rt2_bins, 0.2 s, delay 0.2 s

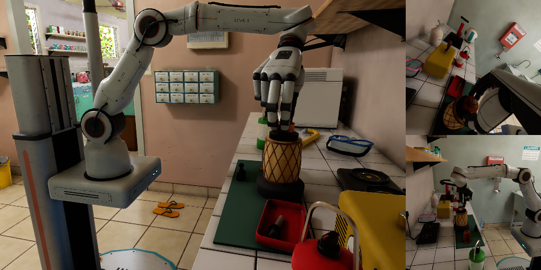R 644 -80 200, -1 -4 -100, -31 -95 4, 49, tips 21 31 177, 33 102 178, 9 102 178, -14 60 80, -31 59 73. Base. Camera 600 -743 342, -24 93 -27, 97 24 -1

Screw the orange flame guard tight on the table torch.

0 127 128 128 128 128 193 144 128 128 128 128 128 128 128 128 128 128 128 131 128 127 132 128 128 128
